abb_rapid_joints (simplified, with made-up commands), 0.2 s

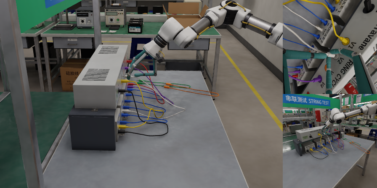R joints 124 37 -118 95 71 -54 66, 849 -178 968, 64 2 -77, 76 2 64, 11, tips 0 -16 168, 10 1 197, -10 1 196. Torso joints 223. Base. Camera 736 1152 1460, 4 -92 -40, -100 -4 0
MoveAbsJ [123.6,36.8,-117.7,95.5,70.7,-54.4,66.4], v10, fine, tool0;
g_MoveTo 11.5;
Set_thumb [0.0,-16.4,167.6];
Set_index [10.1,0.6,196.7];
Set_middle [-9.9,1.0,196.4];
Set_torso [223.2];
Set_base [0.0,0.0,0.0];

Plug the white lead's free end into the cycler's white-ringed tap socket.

MoveAbsJ [123.2,35.7,-117.2,93.0,71.7,-54.0,64.9], v50, fine, tool0;
g_MoveTo 0.0;
Set_thumb [0.0,-16.2,167.8];
Set_index [-1.9,1.3,193.3];
Set_middle [1.8,1.0,193.1];
Set_base [0.2,-0.1,0.0];
